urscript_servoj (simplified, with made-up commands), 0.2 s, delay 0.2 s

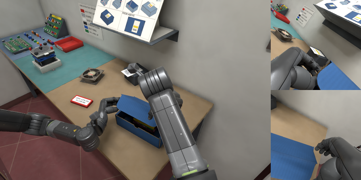R joints 80 44 -59 107 60 -89 63, 531 -174 195, -5 18 -98, 99 -11 -7, 83, tips 14 -2 125, 21 96 125, 4 96 125, -12 96 122, -27 97 106. L joints 38 11 -69 104 -53 -96 152, 525 23 118, 95 -26 -18, -29 -94 -17, 1, tips 16 -38 124, 21 -55 126, 4 -53 125, -12 -51 121, -27 -50 109. Torso joints 252. Base. Camera 167 -395 643, 56 52 -64, 66 -75 -3
right: servoj([1.3900, 0.7757, -1.0244, 1.8629, 1.0460, -1.5597, 1.1042])
right: rq_move(35)
right: set_thumb([0.014, -0.002, 0.125])
right: set_index([0.021, 0.096, 0.125])
right: set_middle([0.004, 0.096, 0.125])
right: set_ring([-0.012, 0.096, 0.122])
right: set_little([-0.027, 0.097, 0.106])
left: servoj([0.6719, 0.1849, -1.2130, 1.8080, -0.9178, -1.6838, 2.6528])
left: rq_move(253)
left: set_thumb([0.016, -0.038, 0.124])
left: set_index([0.021, -0.055, 0.126])
left: set_middle([0.004, -0.053, 0.125])
left: set_ring([-0.012, -0.051, 0.121])
left: set_little([-0.027, -0.050, 0.109])
set_torso([0.252])
set_base([0.000, 0.000, 0.0000])

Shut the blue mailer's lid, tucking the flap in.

right: servoj([1.4847, 0.5706, -1.1109, 1.7059, 1.1059, -1.7009, 0.9272])
right: rq_move(36)
right: set_thumb([0.015, -0.002, 0.125])
right: set_middle([0.004, 0.095, 0.125])
right: set_ring([-0.012, 0.097, 0.122])
right: set_little([-0.027, 0.096, 0.106])
left: servoj([0.6730, 0.1864, -1.2147, 1.8047, -0.9100, -1.6762, 2.6486])
left: rq_move(255)
left: set_thumb([0.015, -0.045, 0.122])
left: set_index([0.020, -0.044, 0.122])
left: set_middle([0.004, -0.051, 0.124])
set_base([0.000, 0.000, 0.0001])
